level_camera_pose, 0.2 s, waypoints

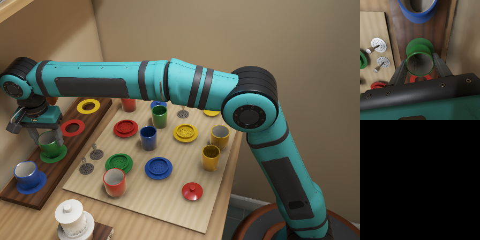R -386 690 641, 1 100 0, -100 1 8, 57. Camera 768, 0 69 73, 100 0 0
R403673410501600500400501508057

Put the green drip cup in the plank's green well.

R403674410500600500400500508076
